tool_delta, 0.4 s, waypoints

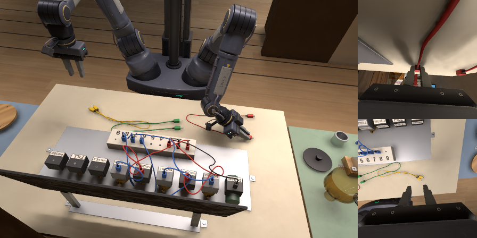R -362 540 689, -1 100 1, -99 -1 15, 31. L 312 778 593, 76 63 -15, 19 0 98, 14. Base. Camera 797, 2 75 66, 100 -3 0

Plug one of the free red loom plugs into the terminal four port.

R500500500 L494500493498504498486 B500500500
